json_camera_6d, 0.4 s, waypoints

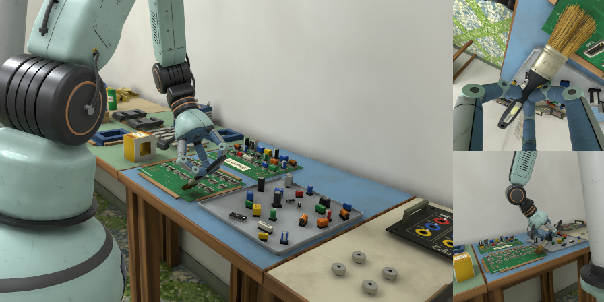R -33 50 892, 38 90 -23, 78 -17 60, 7, tips 0 -18 131, 7 4 130, -6 5 130. Base. Camera 411, 3 -95 -31
{"arm": {"position": [-0.033, 0.050, 0.892], "rotation": [-0.501, 0.405, 0.765, 0.780, -0.172, 0.601], "gripper": 0.007, "thumb": [0.000, -0.018, 0.131], "index": [0.007, 0.004, 0.130], "middle": [-0.006, 0.005, 0.130]}, "base": [0.000, 0.000, 0.000]}

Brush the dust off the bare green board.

{"arm": {"position": [-0.031, 0.041, 0.887], "rotation": [-0.499, 0.409, 0.764, 0.781, -0.171, 0.601], "gripper": 0.000, "thumb": [0.000, -0.001, 0.118], "index": [0.002, -0.009, 0.121], "middle": [-0.003, -0.008, 0.124]}, "base": [0.000, 0.000, 0.000]}
